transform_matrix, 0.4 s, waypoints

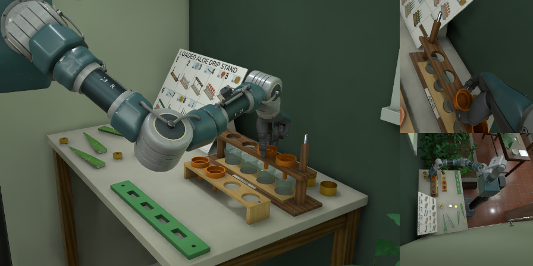R 615 -222 115, 2 -1 -100, 81 59 1, 49, tips 15 12 124, 24 77 125, 6 77 126, -10 42 56, -22 41 51. Base. Camera -91 -1174 595, 43 83 -35, 89 -46 1
matrix: -0.587 0.809 0.016 0.615 0.809 0.588 -0.012 -0.222 -0.019 0.006 -1.000 0.115; gripper: 0.049; thumb: 0.015 0.012 0.124; index: 0.024 0.077 0.125; middle: 0.006 0.077 0.126; ring: -0.010 0.042 0.056; little: -0.022 0.041 0.051
base: 0.000 0.000 0.000

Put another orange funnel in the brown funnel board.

matrix: -0.587 0.809 0.016 0.613 0.809 0.588 -0.014 -0.221 -0.020 0.005 -1.000 0.136; gripper: 0.069; thumb: 0.015 0.002 0.124; index: 0.024 0.090 0.125; middle: 0.006 0.090 0.126; ring: -0.010 0.041 0.060; little: -0.021 0.039 0.054
base: -0.001 0.001 0.000
